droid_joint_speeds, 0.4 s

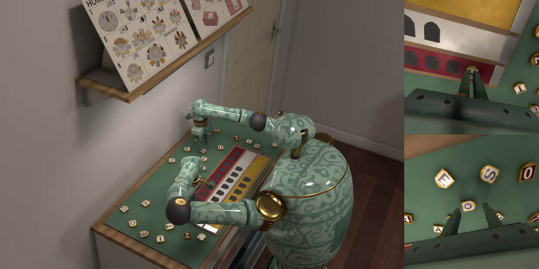R joints 99 9 -69 45 128 -137 -99, 644 -135 48, -15 -2 -99, 10 -100 0, 51. L joints 122 50 -108 120 127 -97 103, 457 211 41, 0 0 -100, -10 99 0, 9. Torso joints 208. Base. Camera -316 1269 1407, 45 -65 -61, -81 -59 3

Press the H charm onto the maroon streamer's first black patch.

[0.00, 0.00, 0.00, 0.00, 0.00, 0.00, 0.00, 0.54, -0.03, 0.00, -0.01, 0.01, -0.05, 0.03, 0.00, 0.92, 0.000, 0.000, 0.000, 0.000]
